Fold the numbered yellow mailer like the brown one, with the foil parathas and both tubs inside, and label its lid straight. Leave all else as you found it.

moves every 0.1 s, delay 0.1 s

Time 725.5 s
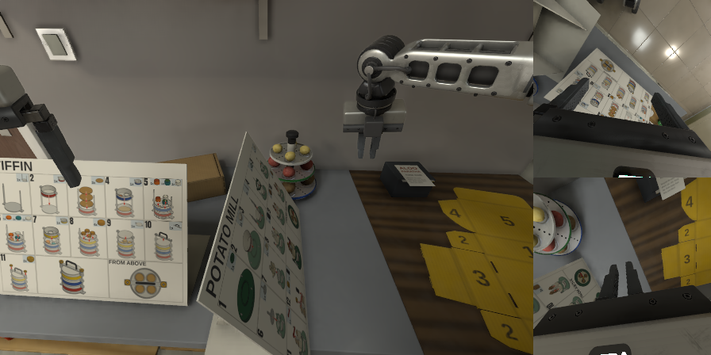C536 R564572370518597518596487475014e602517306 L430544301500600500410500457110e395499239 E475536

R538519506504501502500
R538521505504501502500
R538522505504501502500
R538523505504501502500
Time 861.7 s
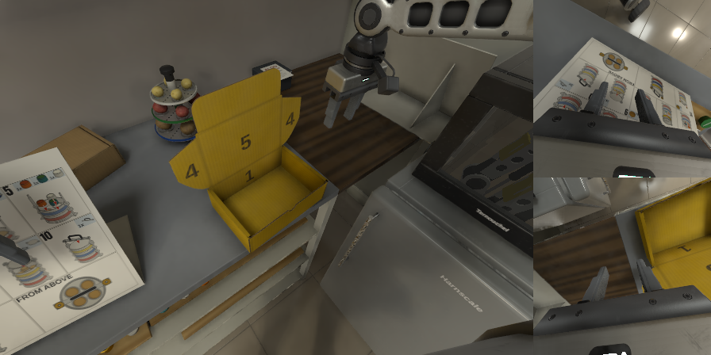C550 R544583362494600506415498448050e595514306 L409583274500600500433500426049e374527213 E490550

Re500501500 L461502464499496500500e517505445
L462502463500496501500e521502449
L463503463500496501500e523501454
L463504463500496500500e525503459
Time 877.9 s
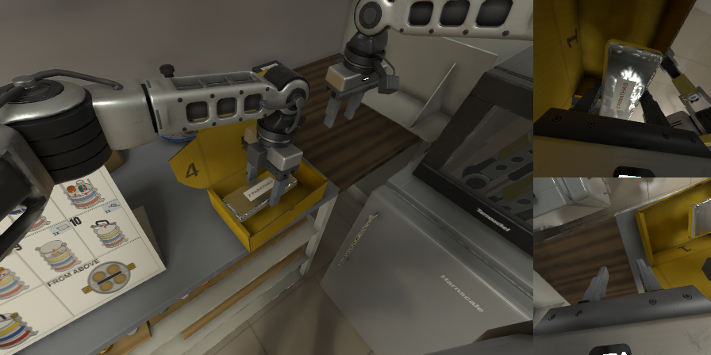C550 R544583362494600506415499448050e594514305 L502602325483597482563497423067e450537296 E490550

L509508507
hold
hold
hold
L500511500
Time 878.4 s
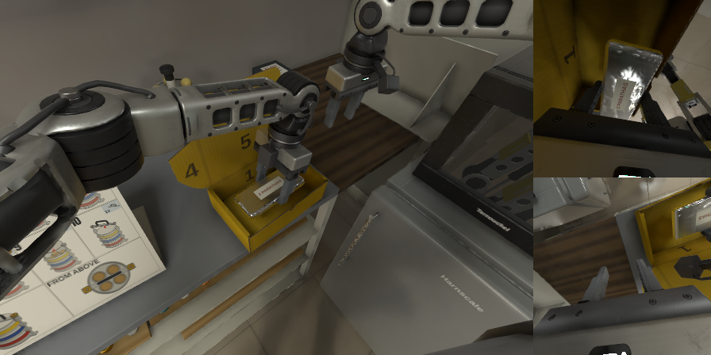C550 R544583362494600506415499448050e595514305 L505605328482597482563497423067e458539295 E490550

L500524500
L500534499500499500500
L501537499
L500533500
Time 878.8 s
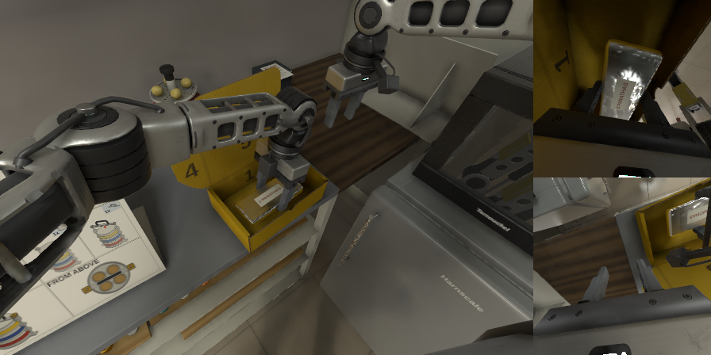C550 R544583362494600506415499448050e595514305 L505614328483597482564497423067e460544294 E490550

L500524500
L500514500
L500508500500500500510
L499503501
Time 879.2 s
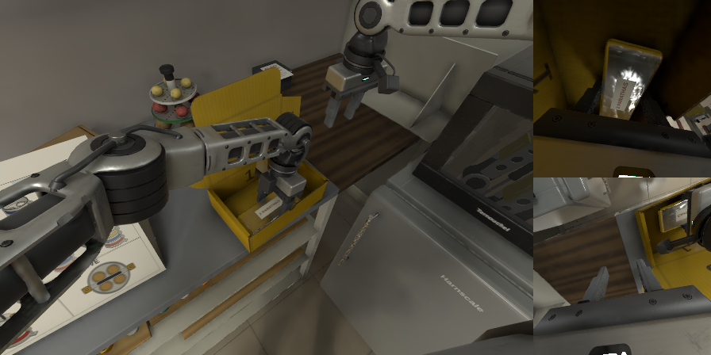C550 R544583362494600506415499448050e595514305 L505625328483597482564497423067e464550291 E490550

L499500501
L499499502
hold
hold
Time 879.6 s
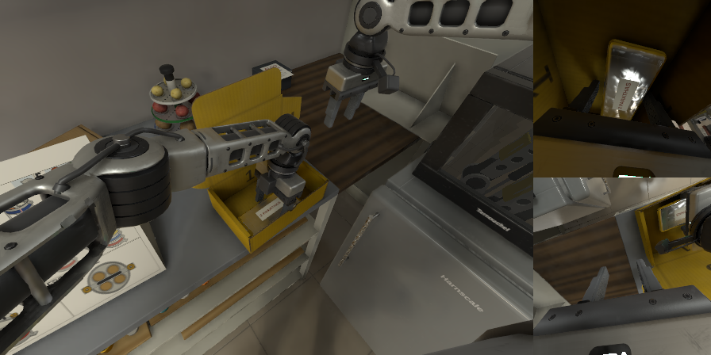C550 R544583362494600506415499448050e595514305 L505626328483597482564497423077e465550291 E490550

hold
L499486500
L499471500
L500460500
L500455499
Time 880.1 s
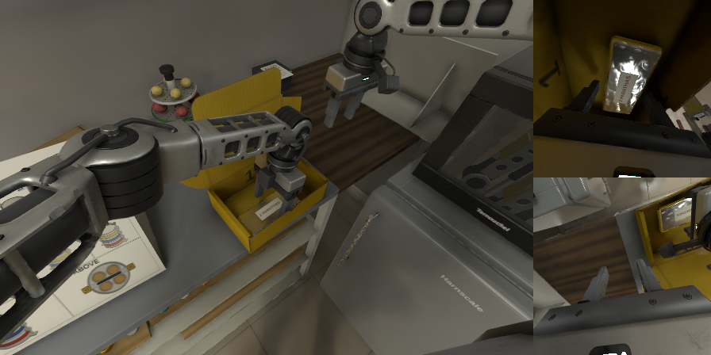C550 R544583362494600506415499448050e595514305 L505620329483597482564497423077e462547293 E490550

L497460493501500501500
L493470485502498501500
L486475478502493501500
L480477473501488500500
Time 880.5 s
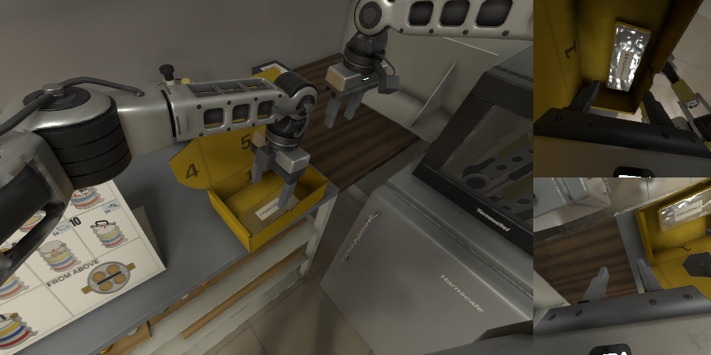C550 R544583362494600506415498448050e594514306 L504603325482597484565499424077e453538296 E490550

L474483470500483499500
L470489469501481498500
L468493468501481499500
L467494469501480499500
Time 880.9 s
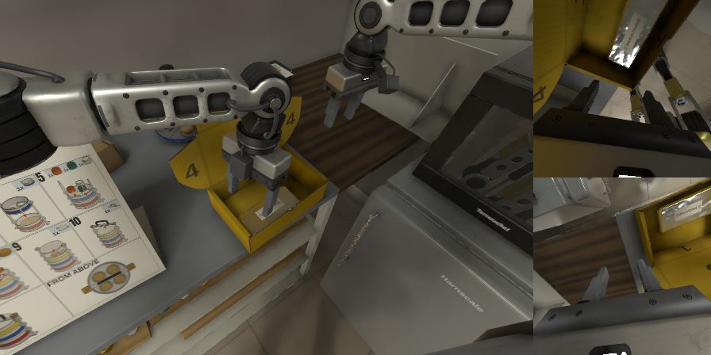C550 R544583362494600506415498448050e595514305 L493595313487598483580500440077e434534295 E490550

L466494470501480499500
L465494471501480499500
L464494473501480499500
L463493476501481500500
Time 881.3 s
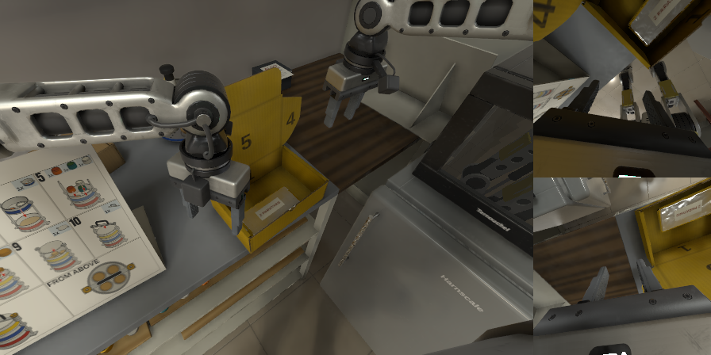C550 R544583362494600506415498448050e595514305 L478592300494598483594500466077e413533288 E490550

L461492480501481500500
L460491484501481500500
L458491486501481500500
L458492487501481500500e464491456
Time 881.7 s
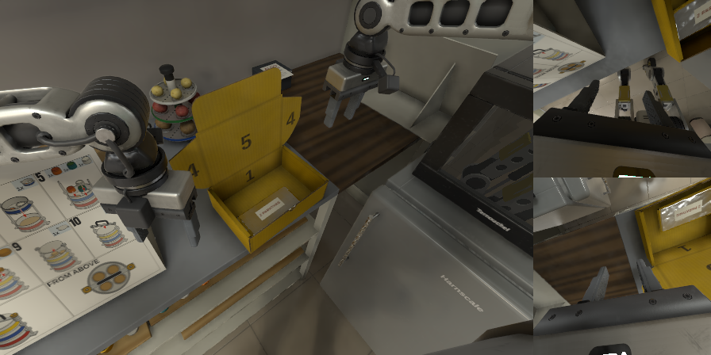C550 R544583362494600506415498448050e595514306 L462589291499599485600500495077e394531273 E490550

L458493487502481501500
L458493486502481501500
L458494485501481501500
L458495484501481501500
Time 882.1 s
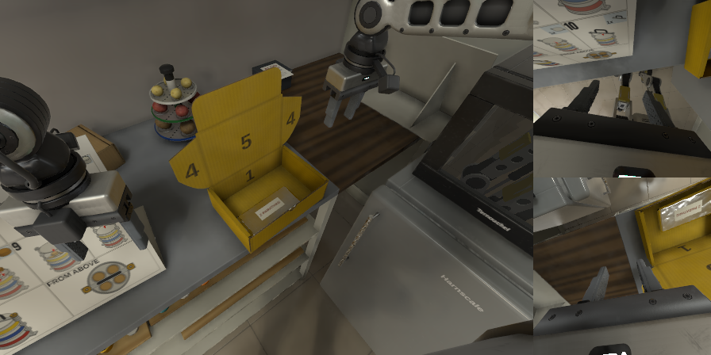C550 R544583362494600506415498448050e595514305 L443585285503599488597500524077e380528253 E490550

L458495483501481501500
L458495483501481501500
L458496483501481501500
L459497483501481501500
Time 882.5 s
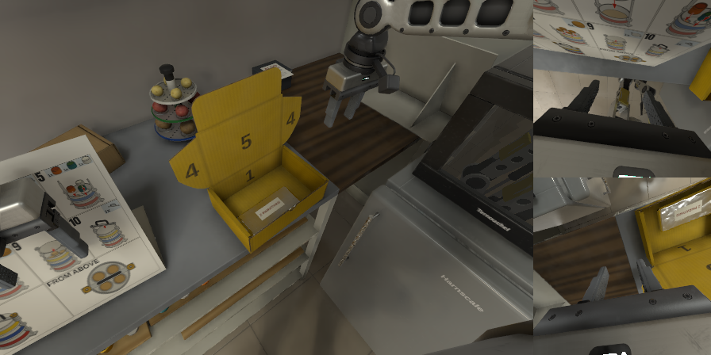C550 R544583362494600506415498448050e595514306 L425583278505599491586500551077e374528228 E490550

L460497481501481502500
L461498478501481502500
L462499476500481501500
L463500475500481500500e513502457
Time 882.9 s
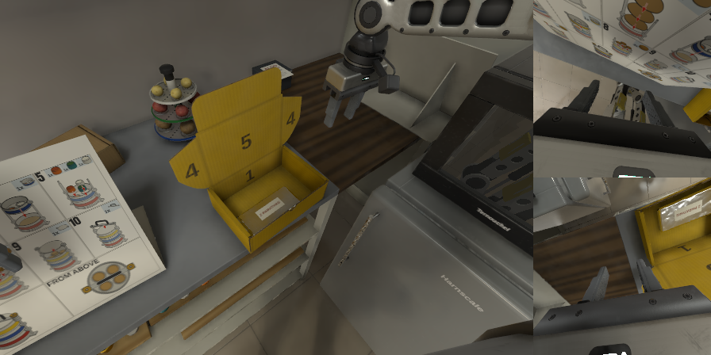C550 R544583362494600506415498448050e595514305 L407582269506600495568500573077e376527205 E490550

L464500474500481500500e515503459
L464501472499481500500e516502463
L464501472499481500500e516500468
L465501472499481500500e518502472
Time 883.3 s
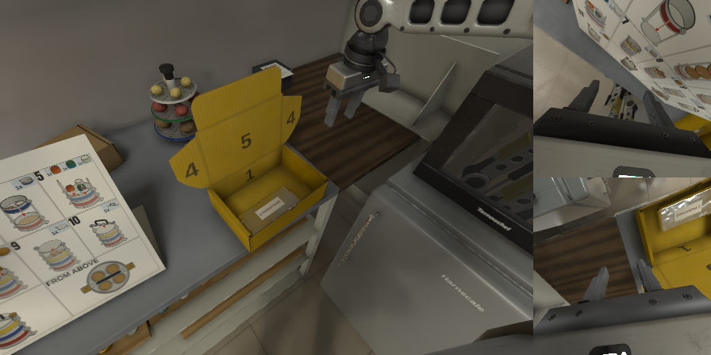C550 R544582362494600506415498448050e595514305 L391581257507600496544500590077e382527187 E490550

L465501472500481500500
L465502472500481500500
L465503472500481499500
L465503472499481499500e512502487
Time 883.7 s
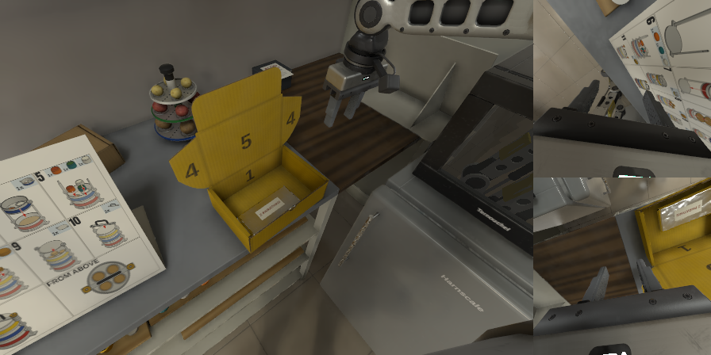C550 R544582362494600506415498448050e595514306 L376582245509600499516500599077e390528176 E490550

L465503473499481500500
L464504475500481500500
L462508480500481498500
L460512488500482497500e492503510
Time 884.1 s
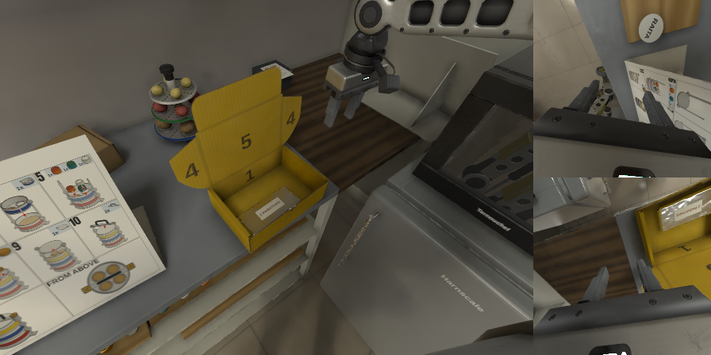C550 R544582362494600506415498448050e595514305 L360584233510599501487500599077e394528172 E490550

L460516498501486497500e484506520
L462520506501490497500e481504525
L469527514501495498500e479502530
L478529519501499498500e482504530
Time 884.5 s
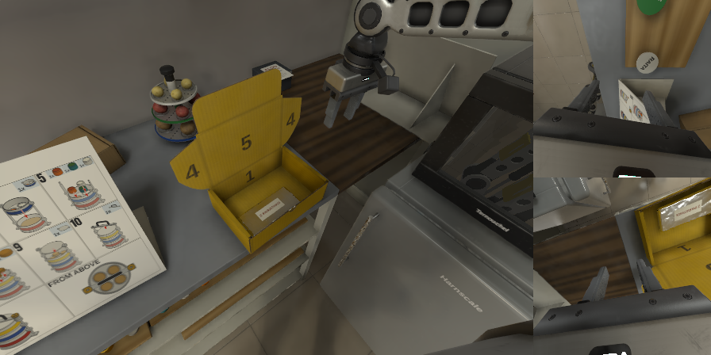C550 R544583362494600507415499448050e595514306 L343591231515599505466500594077e388529179 E490550

L488518514e489503520
hold
L500501501
hold
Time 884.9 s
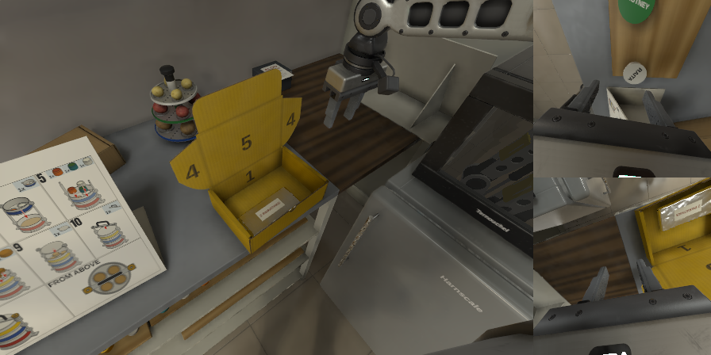C550 R544583362494600506415499448050e595515306 L337599236517598506465500594077e383531187 E490550

L499503502
L497516509500500499500
L495530517500500498500
L495530518
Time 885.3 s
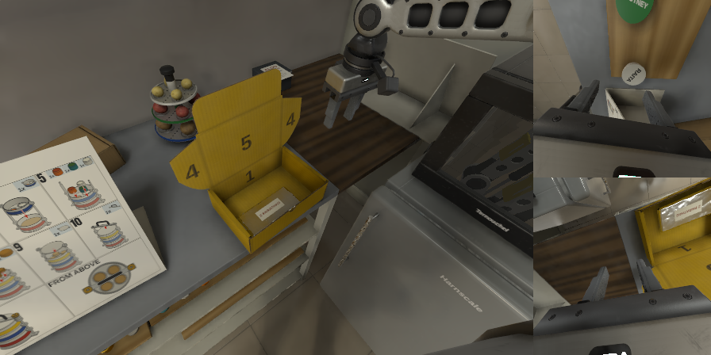C550 R544583362494600506415499448050e594515306 L337602237518598506465500594077e381531190 E490550

L498521513501500499500
L500510506
L500503502
hold
